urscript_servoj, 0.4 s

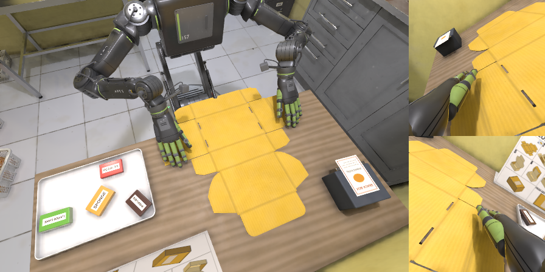R joints 62 52 -52 111 55 -83 56, 515 -220 816, -4 15 -99, 100 -7 -5, 28, tips 56 104 75, 27 141 100, 4 153 102, -18 144 98, -39 121 87. L joints 62 49 -53 112 53 -86 58, 515 200 815, -4 -13 -99, -100 -7 5, 30, tips 56 -104 75, 27 -144 96, 3 -153 102, -19 -143 99, -40 -124 83. Torso joints 247. Base. Camera 840 -239 1447, -43 17 -89, 35 94 1
servoj([1.0778, 0.9129, -0.9110, 1.9395, 0.9647, -1.4505, 0.9704]) # right
rq_move(180) # right
set_thumb([0.056, 0.104, 0.075]) # right
set_index([0.027, 0.141, 0.100]) # right
set_middle([0.004, 0.153, 0.102]) # right
set_ring([-0.018, 0.144, 0.098]) # right
set_little([-0.039, 0.121, 0.087]) # right
servoj([1.0869, 0.8491, -0.9218, 1.9467, 0.9192, -1.5046, 1.0072]) # left
rq_move(176) # left
set_thumb([0.056, -0.104, 0.075]) # left
set_index([0.027, -0.144, 0.096]) # left
set_middle([0.003, -0.153, 0.102]) # left
set_ring([-0.019, -0.143, 0.099]) # left
set_little([-0.040, -0.124, 0.083]) # left
set_torso([0.247])
set_base([0.000, 0.000, 0.0000])

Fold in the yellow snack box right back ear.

servoj([1.0396, 0.9537, -0.8519, 1.7536, 1.1368, -1.1281, 0.4511]) # right
rq_move(181) # right
set_thumb([0.056, 0.103, 0.075]) # right
set_index([0.027, 0.143, 0.097]) # right
set_middle([0.005, 0.153, 0.103]) # right
set_ring([-0.018, 0.144, 0.099]) # right
set_little([-0.040, 0.123, 0.085]) # right
servoj([1.1048, 0.8345, -0.8784, 2.0426, 1.0118, -1.4121, 0.8566]) # left
rq_move(182) # left
set_thumb([0.055, -0.103, 0.075]) # left
set_index([0.027, -0.144, 0.097]) # left
set_middle([0.004, -0.150, 0.105]) # left
set_ring([-0.018, -0.144, 0.098]) # left
set_little([-0.040, -0.125, 0.084]) # left
set_base([0.000, 0.000, 0.0001])
